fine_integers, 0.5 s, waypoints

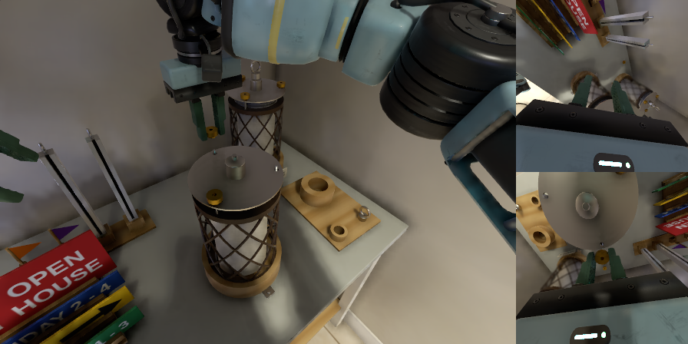R 575 -19 1119, -1 0 -100, -36 93 0, 24. L 434 196 1177, 49 -7 -87, 84 -25 49, 36. Base. Head -12 41. Camera 179 -18 1356, 74 -16 -66, -21 -98 0
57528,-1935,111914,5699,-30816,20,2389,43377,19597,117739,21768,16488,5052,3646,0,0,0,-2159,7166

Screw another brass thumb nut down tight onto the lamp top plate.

57060,-2032,110288,8848,-30076,36,1421,43376,19628,117718,21766,16489,5049,3646,40,66,-9,-2158,7166
